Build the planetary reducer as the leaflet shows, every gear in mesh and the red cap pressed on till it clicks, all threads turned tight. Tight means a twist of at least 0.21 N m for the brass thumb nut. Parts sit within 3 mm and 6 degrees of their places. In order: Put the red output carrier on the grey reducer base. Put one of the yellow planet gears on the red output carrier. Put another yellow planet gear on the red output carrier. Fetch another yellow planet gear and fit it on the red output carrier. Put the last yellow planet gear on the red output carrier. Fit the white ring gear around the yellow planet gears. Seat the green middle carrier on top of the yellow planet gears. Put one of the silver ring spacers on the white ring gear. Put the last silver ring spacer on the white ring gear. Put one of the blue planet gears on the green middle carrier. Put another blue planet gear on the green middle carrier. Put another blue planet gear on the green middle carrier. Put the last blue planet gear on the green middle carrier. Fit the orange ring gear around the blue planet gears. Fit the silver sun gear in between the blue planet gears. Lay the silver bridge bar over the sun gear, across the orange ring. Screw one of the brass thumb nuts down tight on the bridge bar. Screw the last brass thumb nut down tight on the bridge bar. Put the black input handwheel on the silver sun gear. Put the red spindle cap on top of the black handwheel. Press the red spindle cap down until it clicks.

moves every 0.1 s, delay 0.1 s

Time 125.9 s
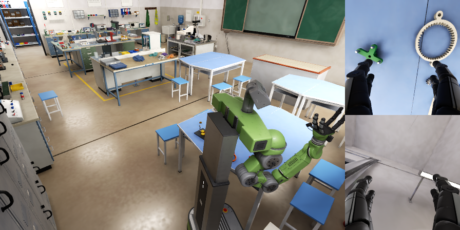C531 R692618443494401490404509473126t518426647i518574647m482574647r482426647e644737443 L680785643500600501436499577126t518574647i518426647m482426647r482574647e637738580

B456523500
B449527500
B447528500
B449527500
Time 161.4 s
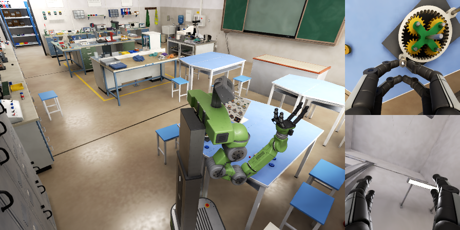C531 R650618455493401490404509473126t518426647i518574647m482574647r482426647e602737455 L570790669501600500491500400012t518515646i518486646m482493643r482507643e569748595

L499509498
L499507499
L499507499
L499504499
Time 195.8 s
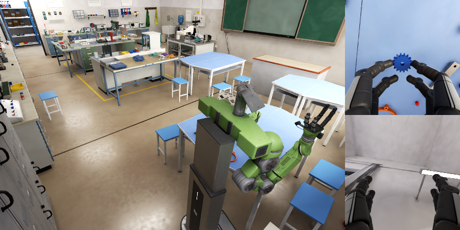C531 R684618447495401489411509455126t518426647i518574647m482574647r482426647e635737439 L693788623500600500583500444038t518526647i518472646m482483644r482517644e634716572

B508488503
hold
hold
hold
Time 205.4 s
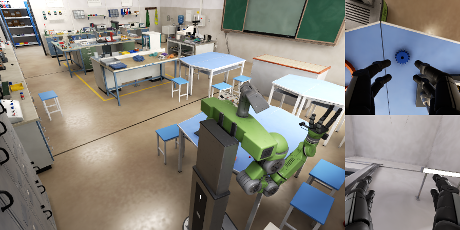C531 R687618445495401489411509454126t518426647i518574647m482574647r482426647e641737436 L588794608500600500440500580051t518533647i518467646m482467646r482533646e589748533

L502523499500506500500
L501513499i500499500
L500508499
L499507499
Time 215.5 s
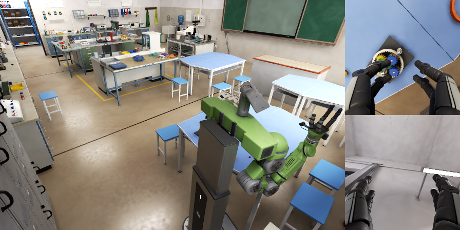C531 R688618445496401489411509454126t518426647i518574647m482574647r482426647e641737436 L595772636500600501474501403051t518534647i518466646m482467647r482533646e591738564

L535499480499535500500
L534499480500535500500
L533499481500535499500
L532499482500535499500
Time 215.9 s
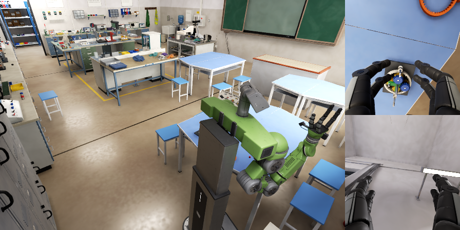C531 R687618446495401489412509454126t518426647i518574647m482574647r482426647e641737436 L610772628500600501430500429051t518534647i518466646m482467647r482533646e596737557

L531500483499535500500
L530500483499534500500
L530499483500534499500
L529499483500534499500
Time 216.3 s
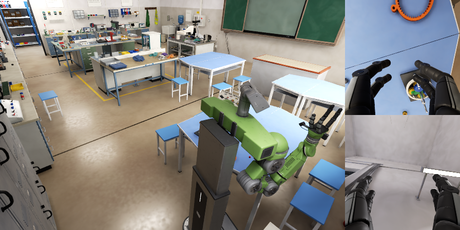C531 R687618446495401489411509454126t518426647i518574647m482574647r482426647e641737436 L623772621500600500404500472051t518534647i518466646m482467647r482533646e599735553

L529499484500534500500
L529499484500535500500
L528499484500535500500
L527499484500535499500
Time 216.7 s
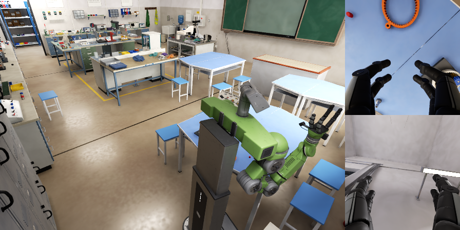C531 R687618445495401489411509454126t518426647i518574647m482574647r482426647e641737436 L636772615500600500403500523051t518534647i518466646m482467647r482533646e603734550

L527500484500534499500
L527499484500534499500
L527499485500534500500
L528499485500535500500
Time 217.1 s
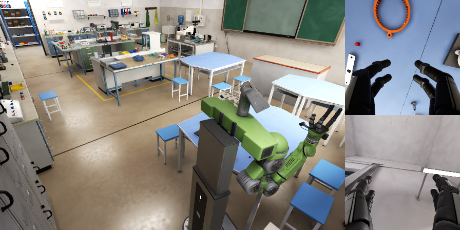C531 R687618445495401489411509454126t518426647i518574647m482574647r482426647e641737436 L648772608500600500426500567051t518534647i518466646m482467647r482533646e606732547

L528499485500535500500
L527499484500534499500
L527499484500534499500
L528499484500534499500
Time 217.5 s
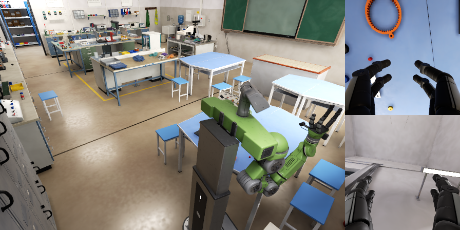C531 R688618446496401489411509454126t518426647i518574647m482574647r482426647e641737436 L660772602500600500469500595051t518534647i518466646m482467647r482533646e610730547

L528499484500535499500
L528499484500535499500
L528501484500534500500
L528503484500534500500
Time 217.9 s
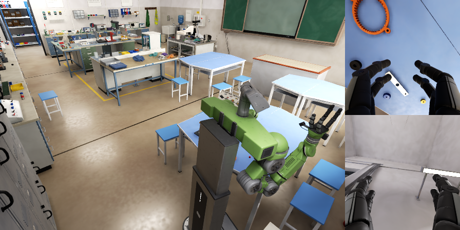C531 R688618445495401489411509454126t518426647i518574647m482574647r482426647e641737436 L672772595500600500519500598051t518534647i518466646m482467647r482533646e616727546

L528506483500535499500
L527508483500535499500
L527510482500534499500
L528511482500534499500
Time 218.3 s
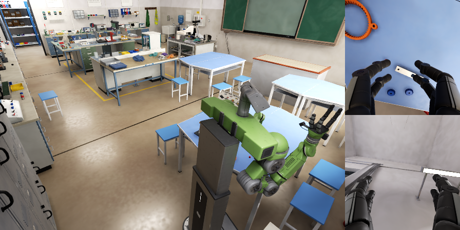C531 R688618445496401489411509454126t518426647i518574647m482574647r482426647e641737436 L684775589499600500565501576051t518534647i518466646m482467647r482533646e622726546

L529512482500534499500
L530512481501534499500
L532514480500534499500
L533514479500535499500
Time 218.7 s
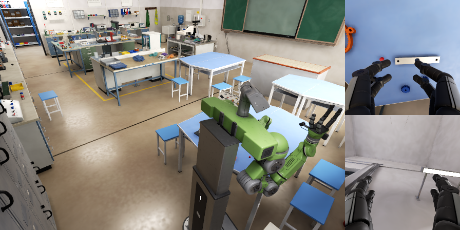C531 R688618445496401489411509454126t518426647i518574647m482574647r482426647e641737436 L697780581499600500594501535051t518534647i518466646m482467647r482533646e630725545

L535515478500535499500
L537516477500534498500e528488496
L540517475500533498500e532487496
L540517475500531498500
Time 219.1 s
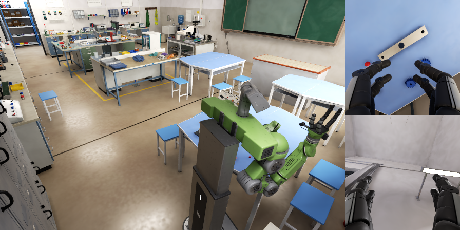C531 R688618445496401489411509454126t518426647i518574647m482574647r482426647e641737436 L712787572499600500599501485051t518534647i518466646m482467647r482533646e641721543

L533514479500524499500
L524508486500515498500
L511504493500507498500
L502501498
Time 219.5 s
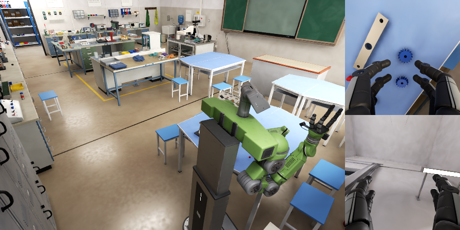C531 R688618445496401489411509454126t518426647i518574647m482574647r482426647e641737436 L727793563499600500587501451051t518534647i518466646m482467647r482533646e654716542

hold
hold
hold
hold
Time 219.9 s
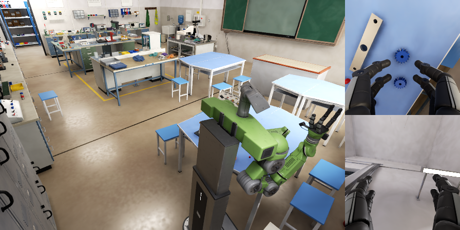C531 R687618445495401489411509454126t518426647i518574647m482574647r482426647e641737436 L727793563500600500586500449051t518534647i518466646m482467647r482533646e654717541

L499499501
L499499502
hold
hold
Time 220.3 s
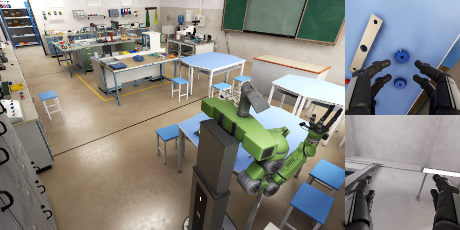C531 R688618445495401489411509454126t518426647i518574647m482574647r482426647e641737436 L728793563500600500586500449051t518534647i518466646m482467647r482533646e654716542

hold
L499507499500497500500t500501500i500499500m500498500r500502500
L498514498500493500500
L498518498500491500500
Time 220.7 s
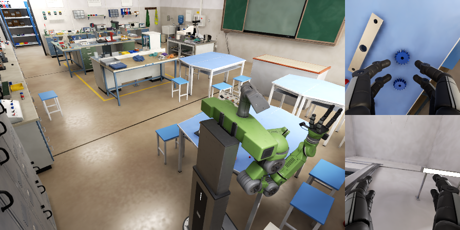C531 R688618445495401489411509454126t518426647i518574647m482574647r482426647e641737436 L728795563500600500588500452052t518534647i518466646m482466647r482534646e655717542

L499517499500492500500
L499513500500495500500
L499509499
L499507499
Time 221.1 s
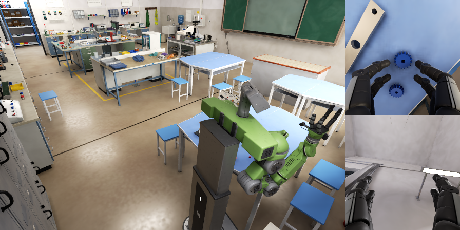C531 R688618445496401489411509454126t518426647i518574647m482574647r482426647e641737436 L728802563500600500592500461053t518534647i518466646m482465647r482534646e656719542

L498507500
L498505500
L499503500
Re501499500 Le501504500
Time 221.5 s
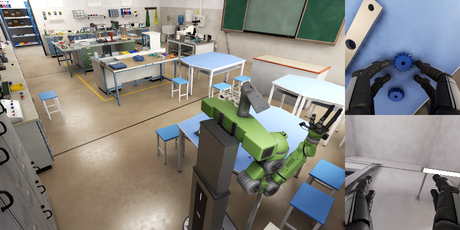C531 R688618445495401489411509454126t518426647i518574647m482574647r482426647e641737436 L728805563500600500592500461053t518534647i518465646m482465647r482534646e656720542

hold
hold
hold
Lt500497500i500503500m500503500r500498500
Lt500491500i500508500m500508500r500492500
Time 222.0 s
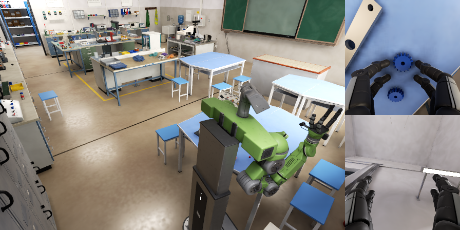C531 R688618445495401489411509454126t518426647i518574647m482574647r482426647e641737436 L728805563500600500592500461053t518534647i518465646m482465646r482534646e656721542

Lt500488500i500512500m500512500r500488500
Lt500494500i500512500m500512500r500489500
Lt500499500i500499500m500505500r500495500
Lt500497499i500502500
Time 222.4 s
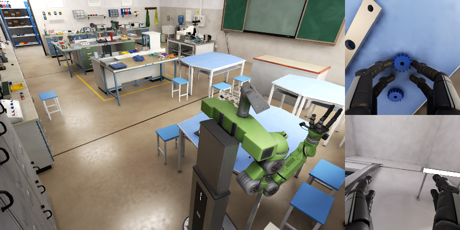C531 R688618445495401489411509454126t518426647i518574647m482574647r482426647e641737436 L728805563500600500592500461039t518527647i518471647m482477647r482523646e656721542

L498502500500500500500t500492498i500507498m500504498r500496498
Lt500490497i500512497m500508497r500492497
hold
Lm500505499r500495499
Lt500492498
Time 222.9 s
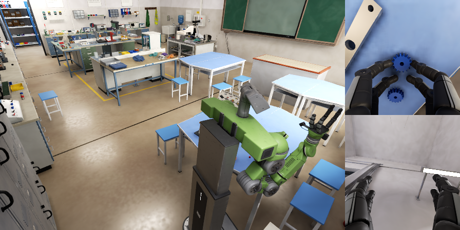C531 R688618445495401489411509454126t518426647i518574647m482574647r482426647e641737436 L728805563500600500592500461038t518525646i518471646m482484644r482516644e656721542

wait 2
L498495499
L497488500500499500500
L496479502500496500500
L490475505500492500500
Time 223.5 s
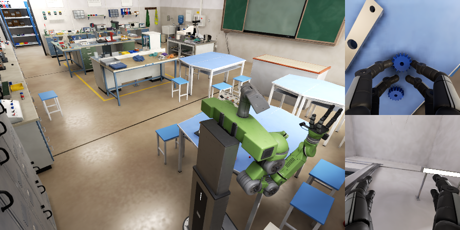C531 R688618445496401489411509454126t518426647i518574647m482574647r482426647e641737436 L728803563500600500592500461038t518525647i518471646m482485644r482515644e655721542

L477476515500485500500
L463482524500479500500
L455487530499474501500
L453489532499471501500
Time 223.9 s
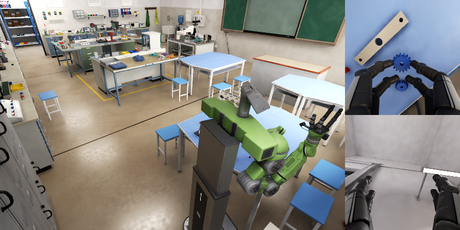C531 R688618445495401489412509454126t518426647i518574647m482574647r482426647e641737436 L719794569501600501598499480038t518525647i518471646m482485644r482515644e646724543

L453490532500469501500
L453491532500467501500
L454491531500465501500
L455491531500465501500
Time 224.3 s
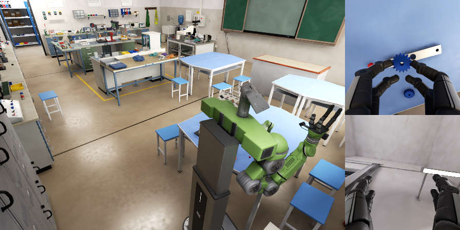C531 R688618445495401489411509454126t518426647i518574647m482574647r482426647e641737436 L700789582501600500597499524038t518525647i518471646m482485644r482515644e631730545

L456491530500464502500
L457492529499464502500
L459492528500464501500
L460492527500464501500
